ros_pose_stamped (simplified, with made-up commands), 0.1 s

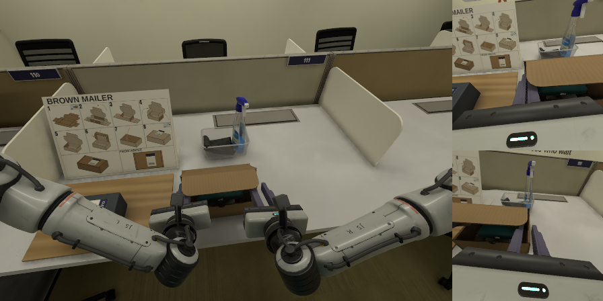R 473 -144 886, 91 -2 -42, -4 -100 -6, 22. L 512 67 868, 90 3 -43, 5 -100 4, 2. Base. Camera 151 -11 1366, 71 -9 -70, -13 -99 0
right_pose: {position: {x: 0.4727, y: -0.1439, z: 0.8860}, orientation: {x: -0.843, y: 0.034, z: -0.536, w: 0.012}}
right_gripper: {position: 0.0220}
left_pose: {position: {x: 0.5125, y: 0.0668, z: 0.8683}, orientation: {x: 0.845, y: 0.034, z: 0.534, w: 0.005}}
left_gripper: {position: 0.0020}
base: {forward: 0.0000, left: 0.0000, turn_left: 0.000}

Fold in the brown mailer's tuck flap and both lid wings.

right_pose: {position: {x: 0.4711, y: -0.1639, z: 0.8880}, orientation: {x: -0.844, y: 0.028, z: -0.536, w: 0.010}}
left_pose: {position: {x: 0.5127, y: 0.0668, z: 0.8683}, orientation: {x: 0.843, y: 0.034, z: 0.536, w: 0.005}}
left_gripper: {position: 0.0000}
